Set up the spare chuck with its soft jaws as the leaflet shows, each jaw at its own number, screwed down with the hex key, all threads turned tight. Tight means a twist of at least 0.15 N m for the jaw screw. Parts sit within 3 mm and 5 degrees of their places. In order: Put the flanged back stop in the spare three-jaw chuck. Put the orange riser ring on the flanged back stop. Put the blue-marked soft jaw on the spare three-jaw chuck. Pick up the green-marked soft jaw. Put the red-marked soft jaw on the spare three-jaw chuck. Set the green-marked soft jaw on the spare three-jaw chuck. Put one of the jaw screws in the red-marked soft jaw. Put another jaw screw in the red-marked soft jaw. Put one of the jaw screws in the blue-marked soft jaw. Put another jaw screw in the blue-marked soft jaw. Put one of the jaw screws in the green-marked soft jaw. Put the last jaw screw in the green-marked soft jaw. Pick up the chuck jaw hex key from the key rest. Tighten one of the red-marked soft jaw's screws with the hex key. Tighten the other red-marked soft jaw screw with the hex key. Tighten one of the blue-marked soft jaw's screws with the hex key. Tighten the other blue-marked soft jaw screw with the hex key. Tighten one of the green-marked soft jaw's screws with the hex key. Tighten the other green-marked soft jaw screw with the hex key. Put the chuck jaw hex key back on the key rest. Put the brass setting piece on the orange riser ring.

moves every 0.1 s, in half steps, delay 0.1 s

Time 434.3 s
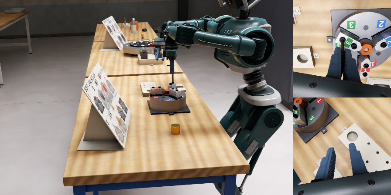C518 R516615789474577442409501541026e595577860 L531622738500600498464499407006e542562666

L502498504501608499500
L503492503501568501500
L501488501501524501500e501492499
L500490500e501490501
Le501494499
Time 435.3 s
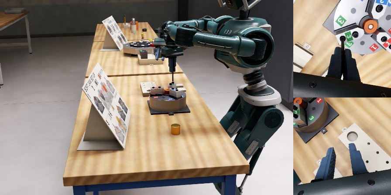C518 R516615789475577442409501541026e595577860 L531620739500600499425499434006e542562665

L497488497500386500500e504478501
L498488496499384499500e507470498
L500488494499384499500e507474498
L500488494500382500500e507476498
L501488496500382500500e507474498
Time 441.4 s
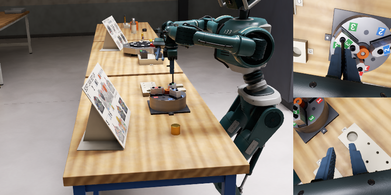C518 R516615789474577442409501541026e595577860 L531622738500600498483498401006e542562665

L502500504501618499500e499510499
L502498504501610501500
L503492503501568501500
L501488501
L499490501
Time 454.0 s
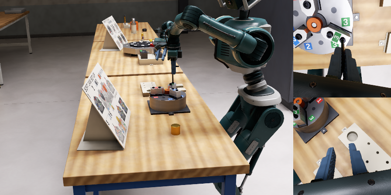C518 R516615789474577442409501541026e595577860 L533623737500600499540501592006e548545668

L497500497500614500500
L496500499500616500500e490526488
L496500499500614500500
L496500499500614500500e491524495
L496500502500616500500
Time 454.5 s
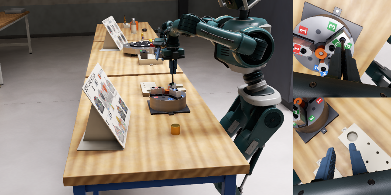C518 R516615789474577442409501541026e595577860 L532623737500600499600500507006e545552666

L496500502500616500500e493522499
L497500503500616500500
L497500503500614500500e496516499
L497500503501610499500
L497498503500580500500
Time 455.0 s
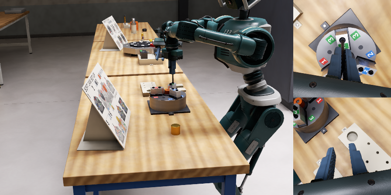C518 R516616789474577442409501541026e595577860 L531623737501600498553498415006e543558665

L499498501501548501500
L499498501501534501500
L499498501500530500500
L499500501500530500500
L500500503501530501500e500500500
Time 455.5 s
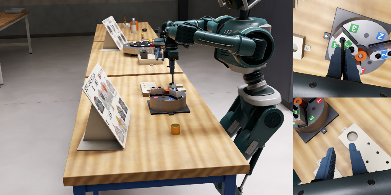C518 R516615789474577442409501541026e595577860 L531623738501600498508498400006e543560665

L501500501501530501500
L500500503500532500500
L500500503500532500500
L501500501500530500500
L500500500500524500500
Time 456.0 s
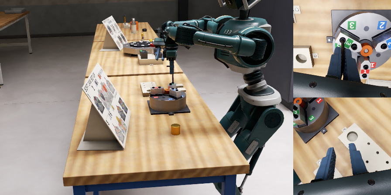C518 R516615789474577442409501541026e595577860 L531623738500600499483499401006e543561665

L500500500500490500500
hold
hold
hold
hold
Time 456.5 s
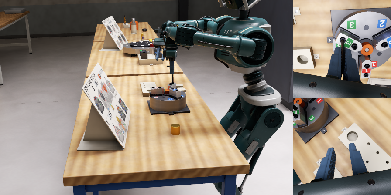C518 R516615789475577442409501541026e595577860 L531623738500600499485499401006e542561665

L500494500
L500486500500492500500
L500478500500454500500e504480501
L500478497500414500500e506474500
L500480497500398500500e507472498
L500480497500394500500e508472500
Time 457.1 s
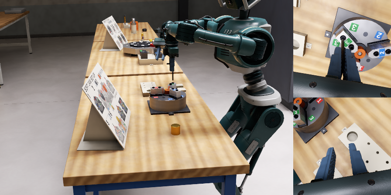C518 R516615789474577442409501541026e595577860 L531618738500600499547499411006e544556665

L498482496500394500500e508474500
L498486493501394499500e508474497
L498492493501392499500e508474497
L500496494499392499500e508476500
L498498496499394499500
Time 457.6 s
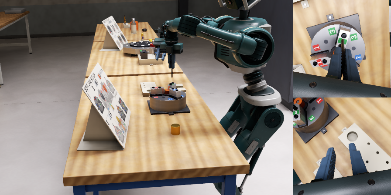C518 R516615789474577442409501541026e595577860 L530615736501600499599499483006e546549665

L498498496500394500500e510476501
L497500494500392500500
L498498493500392500500e513472504
L498500493500394500500
L500500494500394500500e513472506
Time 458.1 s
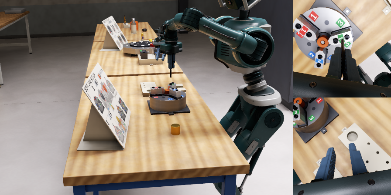C518 R516616789475577442409501541026e595577860 L530615735500600499567500574006e549542665

L500500494500392500500
L498500493500394500500e517468511
L498500493500394500500
L498500493500394500500
L498500493500394500500e519470515
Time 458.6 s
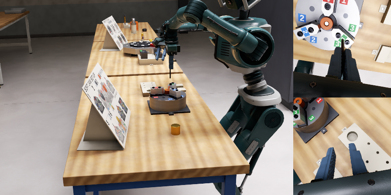C518 R516616789475577442409501541026e595577860 L530615733500600499472501596006e553535667

L498500493499394499500
L500500494500392500500e523468519
L498500493500400500500
L498498496500438500500
hold
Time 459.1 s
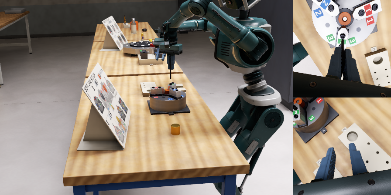C518 R516615789474577442409501541026e595577860 L529615732500600499409501540006e559527672

L500500500
hold
L500500500500500500500
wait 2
L501520501
L501538501
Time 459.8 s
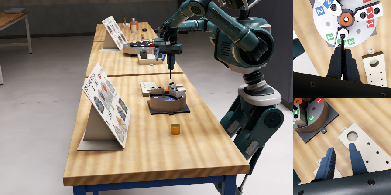C518 R516615789474577442409501541026e595577860 L529616732500600499408501539006e558528672

L500532500
L500514500
L500506500
L500506500
L500506500
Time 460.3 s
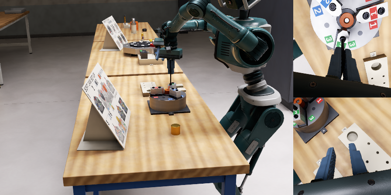C518 R516615789474577442409501541026e595577860 L529621732500600499408501539006e556530673

Le505496507
hold
hold
L501500499500550500500
L504500498500598500500
